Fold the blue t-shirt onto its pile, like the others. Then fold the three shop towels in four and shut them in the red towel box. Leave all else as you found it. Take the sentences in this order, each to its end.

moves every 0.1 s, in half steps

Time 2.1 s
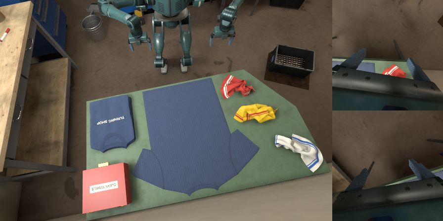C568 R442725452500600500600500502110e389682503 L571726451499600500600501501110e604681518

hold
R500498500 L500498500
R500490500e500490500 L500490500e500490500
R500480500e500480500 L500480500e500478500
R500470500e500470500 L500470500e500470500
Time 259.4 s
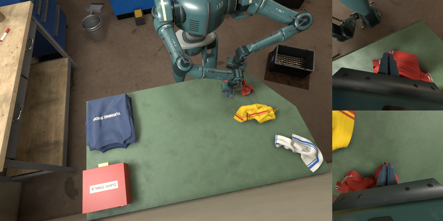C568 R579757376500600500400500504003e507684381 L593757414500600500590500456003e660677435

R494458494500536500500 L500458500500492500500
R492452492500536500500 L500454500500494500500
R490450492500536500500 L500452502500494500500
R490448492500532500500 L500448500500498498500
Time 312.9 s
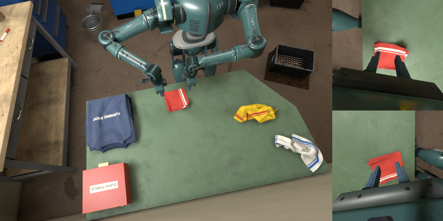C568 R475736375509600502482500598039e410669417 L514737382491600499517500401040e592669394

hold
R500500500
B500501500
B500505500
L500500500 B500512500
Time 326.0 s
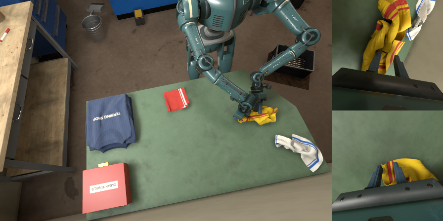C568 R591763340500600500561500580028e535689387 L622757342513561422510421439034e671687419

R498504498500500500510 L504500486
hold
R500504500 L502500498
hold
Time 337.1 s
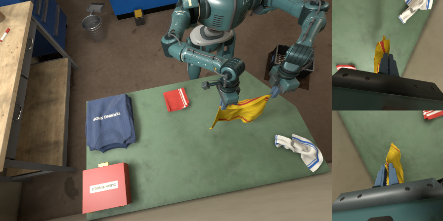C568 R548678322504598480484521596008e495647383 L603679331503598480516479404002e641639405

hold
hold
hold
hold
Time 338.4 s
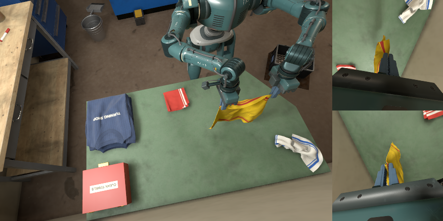C568 R548678322504598480484521596008e495647383 L603679331503598480516479404002e641639405

hold
R500502498 L502500498
R502510482498500500500 L506506482498500500500
R503520464494500500500 L509518466496500498500
R503534454492500500500 L511534456492500498500
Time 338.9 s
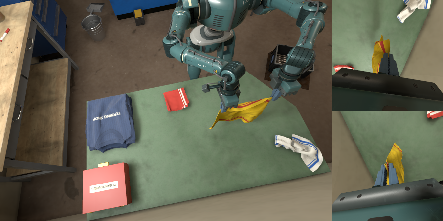C568 R548680319504598478484522596008e497648382 L604680329503598478516478404002e638640404

R503544460490500498500 L511544460490500498500
R500550490 L504552490e516516500
R494556522500500500500 L496558522500500500500
R491558544504500500500 L493558546504500502500
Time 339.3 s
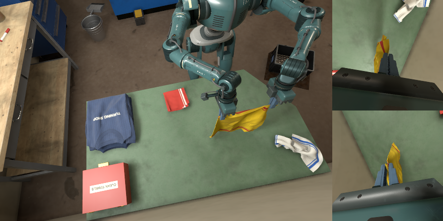C568 R549690314504596474484527595008e494654382 L606691324505596474516473405002e641645403

R491558554504500500500e450520511 L491560556506500502500
R491556556504500500500e452520513 L491558558
R491552556e460524511 L491554556
R491552554e464524511 L491552554504500500500
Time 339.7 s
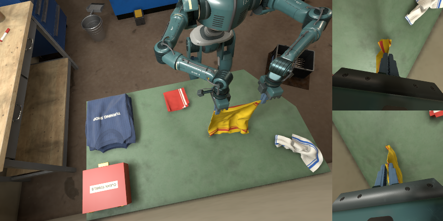C568 R546704327504597476484524596008e484659385 L603705337504597476516476404002e652648406

R489552554502500500500e462518515 L491552554
R489550556504500500500e466518515 L491550556
R491548558 L491550558
R491548558 L491548558502500502500
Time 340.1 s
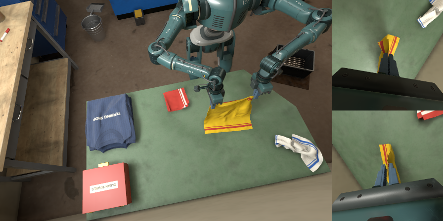C568 R544714338504597478484523596008e476664388 L601715348504597477516477404002e658651408

R489548556502500502500 L491550558504500502500e516510506
R489550556 L491550556504500500500
R489550556502500500500 L491550556
R491550556504498500500 L491550556502500500500
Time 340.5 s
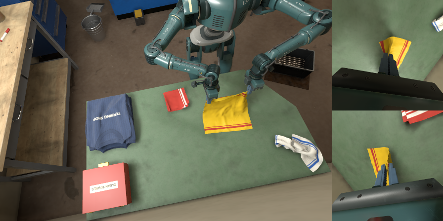C568 R542725351503598478484522596008e470668392 L599726361504598479516479404002e661654409

R491550556 L491550556
R491552556502500500500 L489550556504500502500
R489552556502500500500 L489552556
R489552556 L491552554
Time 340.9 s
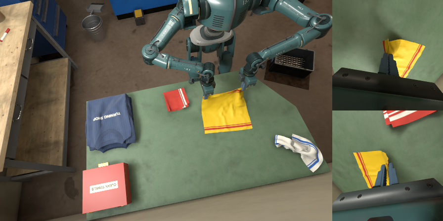C568 R540738365504598480483520597008e466674395 L597739375503598481516481403002e662660409

R491552556504500500500 L491552554502500500500e496520496
R491552556 L491550556
R489550556 L491548556504500500500
R489548558502500502500 L489548558
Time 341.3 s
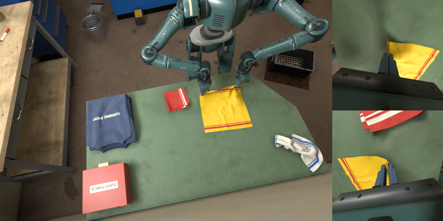C568 R538749378504598482483518597008e463679398 L595750387503598482516482403002e661666408

R489546558 L489546558
R489546562504500500500 L489544562504500502500
R489540562506500500500 L489540560506500502500
R491530548e496514506 L493532548
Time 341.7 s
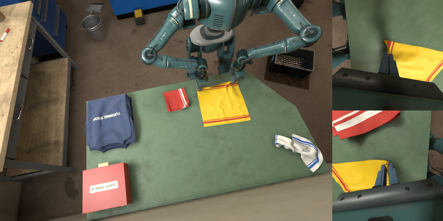C568 R535759391503599485483515597008e461684402 L593760401502599485517485403002e659674408

R495520532504500502500 L495520534504500500500e488514496
R498510518 L496510518
hold
hold
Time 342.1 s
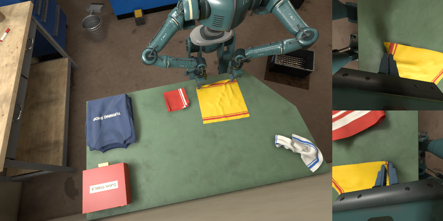C568 R535762396502599487483514598008e462685402 L592762406503599486517486402002e658676407

hold
hold
hold
R498498498
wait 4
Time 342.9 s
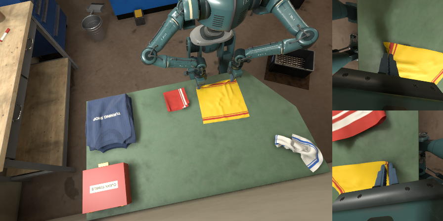C568 R534761395502599487483514598008e461685402 L592762405503599487517486402002e658676407

R500500500500500500505 L500500500500500500510
L500500500500500500505
R500502502502500500510 L500500502502500502511
R500502504504500500505 L500500504504500502500
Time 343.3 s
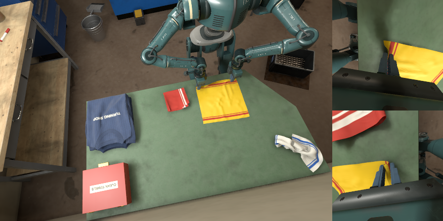C568 R534762396502599487483513598019e461685402 L592762406502599487517487402003e658676408

R500502506506500500506 L498502506506500500521
R498500508506500502500 L498502508508500500500
R498500510506500502517 L498500512506500502531
R498500514506500502500 L498500512506500502500
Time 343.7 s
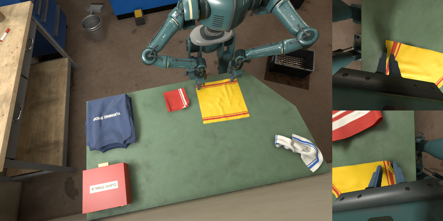C568 R534762397501600491483509598029e462685401 L591763407502600491517491402009e659676408

R498500516508500502504 L498500514508500502524
R496500520510500502500 L496500518508500502500
R495500524510500502500 L495500526510500502508
R495500528512500502500 L495498528512500502500
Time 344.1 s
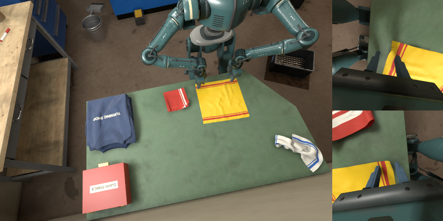C568 R533762402500600498483502599038e461685402 L591763412500600498517498401039e659677408

R495496528512500502503 L497494528512500502500
R496476520508500502500 L500478522510500502500
R498456512504500500500 L504458514
R500448504 L508448506
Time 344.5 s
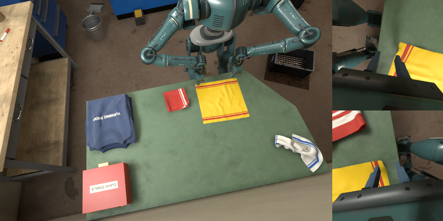C568 R533757406499600505483495598041e460683402 L591757416499600505517505402039e661675409

R500450498 L512450500500500498503
R502458488 L514458490498500498500
R506466478498500500500 L516466482
R507470468 L515470472498500500500
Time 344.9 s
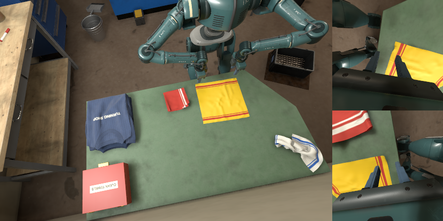C568 R533747404500600504483496598041e459679402 L593748414499600504517504402042e665668410

R507472458498500500500 L517472460e514470508
R509474446 L521476450498500500500
R509478438498500500500e512482486 L521480442
R510480428496500500500e516484484 L522482429498500500500
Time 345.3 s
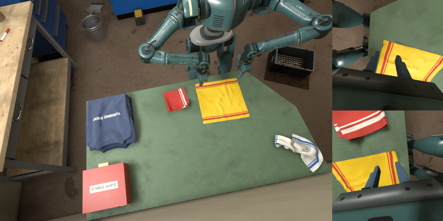C568 R534742395499600503483497598041e461675399 L597743405499600503517503401042e668663412

R512484420e518486482 L524484421
R514488410e526490477 L526486411498500498500
R516492406498500498500e530496477 L528490407496500498500
R512496422e526498481 L522496423
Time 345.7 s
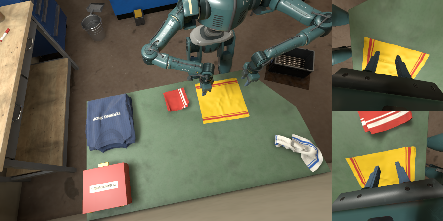C568 R537739376500600501483498598041e467673394 L603739387500600501517501401042e669661413

R509498446 L515498446
R503500472498500500500 L507500472
R500500490 L502500492
R500500500
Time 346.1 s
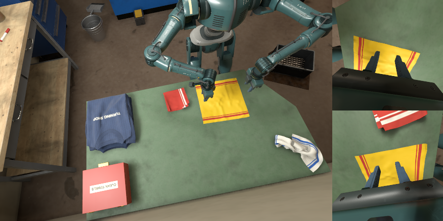C568 R539738366500600500483500598041e469673392 L606739377500600500517500401042e668661412

hold
hold
hold
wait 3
R498514504500502500500 L498514498
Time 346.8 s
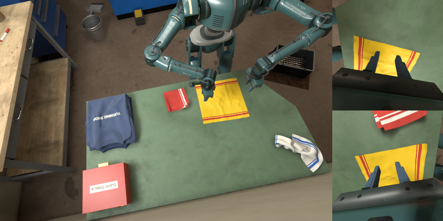C568 R539738366500600500483500598041e469673393 L606739377500600500517500401042e668661412

R496530506 L496530496500502500500
R494548508500502500500 L492548492500504500500
R492558508500504500500 L490558490500504500500
R492560508500506500500 L492558492500504500500
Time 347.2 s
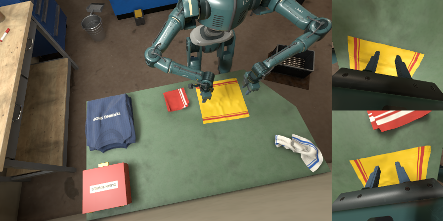C568 R538746367500600500484500599041e469678393 L604747376500600500515500401042e665667410

R494552506 L494552494500504500500e484526492
R498544504498504500500 L496544496500504502500e488516494
R500536502 L498536498e494518498
R498532502 L500532500e496520500
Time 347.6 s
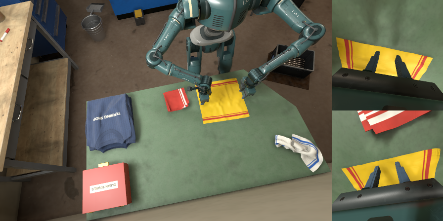C568 R537757369500600500488500599041e470682394 L603758375500600501512501401042e662672409

R500526500 L500526498
R500522500 L500524500
R500518500 L500520500
R500512500 L500512500
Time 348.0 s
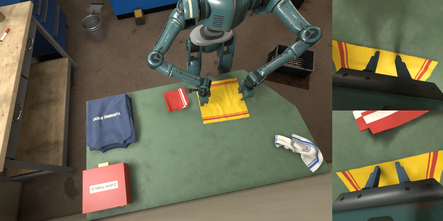C568 R537763369500600500488500599041e470684394 L603764375500600500512501401042e661675409

R500506500 L500506500
L500504500500500500497
hold
L500504500500500500490
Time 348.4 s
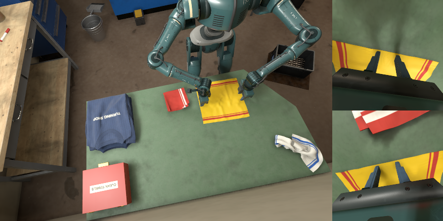C568 R537763368500600500488500599041e471684394 L603765375500600500512500401039e661676409

hold
L500504500500500500509
hold
hold
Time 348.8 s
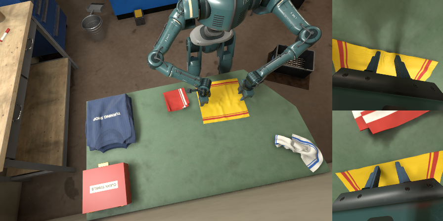C568 R537763368500600500488500599041e471684394 L603765375500600500512500401041e661676409

hold
hold
R500506500500500500491 L502504502502500500492
hold
hold
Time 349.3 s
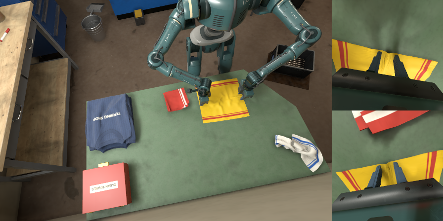C568 R537763369500600500488500599032e471684394 L603765375500600500512500401033e661676409

R498506500500500500503
R498506500500500500494 L500504500500500498492
hold
L500504502500500500500
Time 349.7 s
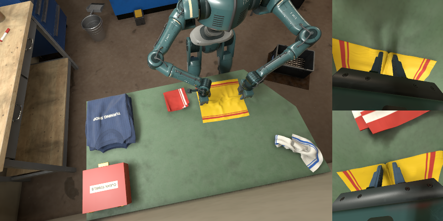C568 R537763369500600500488500599026e471684394 L603765375500600500512500401025e661676409

hold
hold
R498506500500500500492 L500504500502500500494
hold
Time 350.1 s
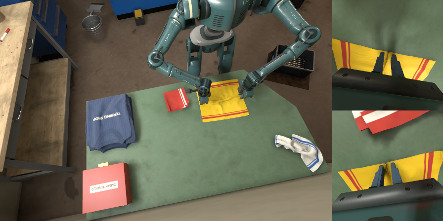C568 R537763369500600500488500599018e471684394 L603765375500600500512500401019e661676409

L502504500500500500500
hold
hold
R500506500500500500493 L500504500500500500492
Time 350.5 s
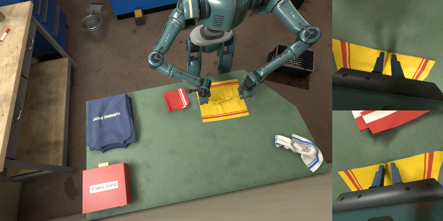C568 R537763369501600500488500599014e471684394 L603765375500600500512500401015e661676409

hold
hold
hold
R500506500500500500494 L502504500502500500494
R500506500500500500494 L502504500502500500494
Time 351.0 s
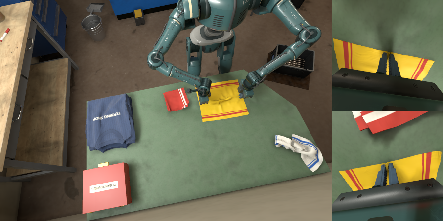C568 R537763368501600500488500599008e471684394 L603765375500600500512500401007e661676409

hold
hold
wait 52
R498492502 L500490502
R498476502 L500472502500500500500
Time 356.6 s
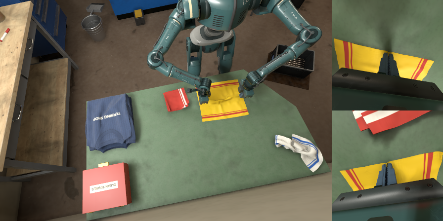C568 R537762369500600500488500599003e470684394 L603763375500600500512500401003e661675409

R500452500500502500495 L500450500
R500434500e492466496 L502434500500502500500
R502428498500502500500 L502428500e510452502
R502428498 L502428502e508454502
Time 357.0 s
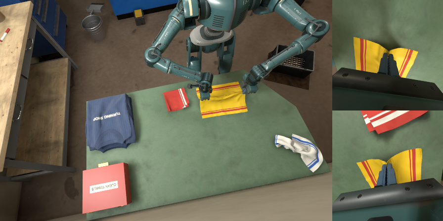C568 R537748368500600500489500599002e468678394 L603749375500600500511500401003e664667410

R502424496500498500500 L502424502500496500500
R502420490500494500500 L504420502500494500500
R506422486500492500500 L506422504500492498500
R508430482500490500500 L506430506500490498500
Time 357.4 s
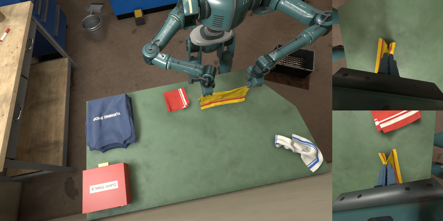C568 R538733367500600499486501599002e468671393 L604733376500600500515500401003e667659412

R510452478500484500500 L504452506500486500500
R513472474498480500500 L504474504498480498500
R517486468496474498500 L504488504496472498500e502484504
R521492462494468496500 L504492504496468496500
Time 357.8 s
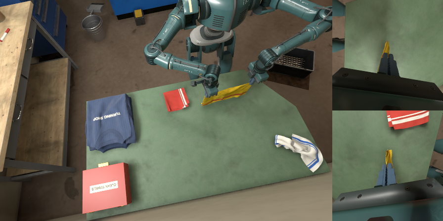C568 R541725361501600499471502596002e471668391 L605726377501600498530498405003e668654413

R527494457494466496500 L502494504496468496500
R535494453494466496500 L502496504494468496500
R541496445494468498500 L504496504494466496500
R545498441494468498500e549494477 L504496504494466498500
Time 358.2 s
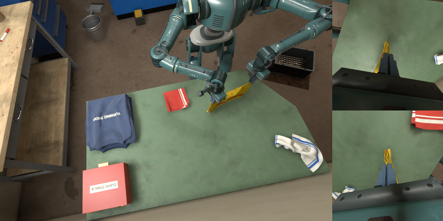C568 R548724350505600495447506585002e478668387 L606724378505600495553493415003e668652413

R549498437494466496500 L502496506496468498500
R553498433494466496500 L502498506496468496500
R556498429494466496500 L502498506494466496500
R558500427494468496500 L502498506494468496500
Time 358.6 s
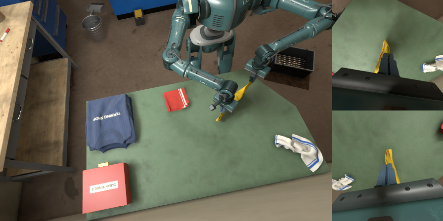C568 R561723333509599493426511566002e493668382 L606724379509599492574488434003e667651413

R549502439494476498500 L500500506496476498500e494490498
R535502457496482498500 L500500504498484498500
R518500478 L500498502498490498500
L500500500500496500500
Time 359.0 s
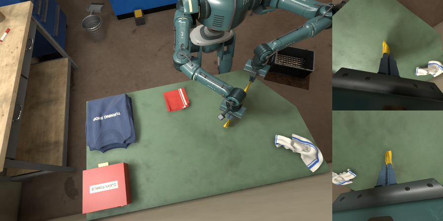C568 R568723325511599493419514557002e505669380 L606723380512599492581486443003e666649413

R498500500498500500500
hold
hold
R500500500
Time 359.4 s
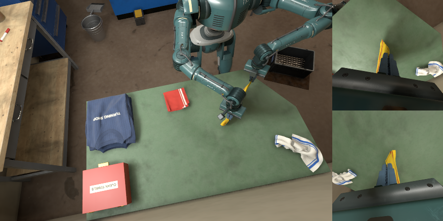C568 R567723325511599492419514557002e505669380 L606724379511599492581486443003e666650413

hold
hold
R500500498
hold
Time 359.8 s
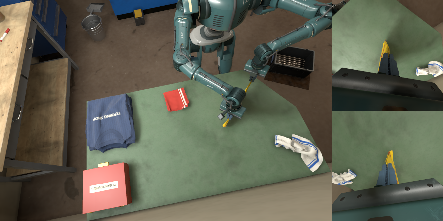C568 R567723325511599492419514557002e505669380 L606724379511599492581486443003e666650413

hold
hold
hold
hold
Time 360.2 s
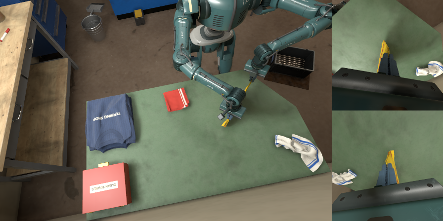C568 R567723325511599492419514557002e505669380 L606724379511599492581486443003e666650413

hold
hold
R494508504 L494508504
R488516508500500498500 L488518510498500498500
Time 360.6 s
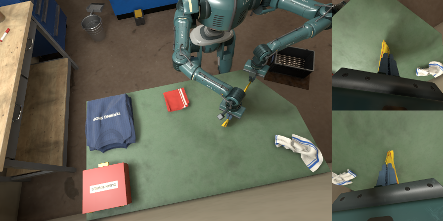C568 R567724326511599492419514557002e505669380 L605725380511599492581486443003e666650413

R480528514498500496500 L480528514498500496500
R474536519496498496500 L472536519498500496500
R468540521498498496500 L468540521498500496500
R468538521498500496500e454514511 L468540521496500496500
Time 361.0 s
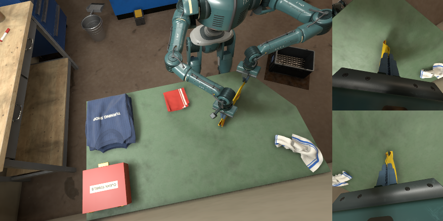C568 R561732330515598490420518557002e495673382 L599733384515598490580482443003e661653409

R468538521e456510513 L468538523
R468538523498500498500 L468538523498500498500
R466538523498500496500 L468536523498500498500
R466536523498500496500 L468536523498500496500
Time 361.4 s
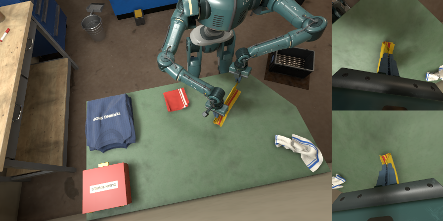C568 R554740335517598488420521557002e485676385 L592741389517598488580480444003e653658405

R466536523498500498500 L466536523
R467536525498500498500 L466536523498500498500e456518485
R465536523498498496500 L467536525498500498500
R465536523 L467534525498500498500
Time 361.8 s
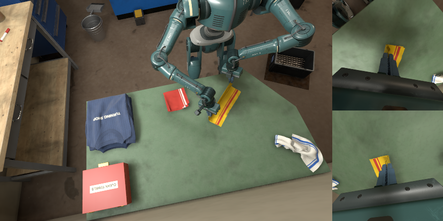C568 R546748340519597487420523556002e477680389 L585749395519597487580477444003e644663401

R465536525498500498500 L466534523498500498500
R467534525 L466536523498500498500
R465534525498500498500 L465534525498500498500
R463532525 L465532525498500498500
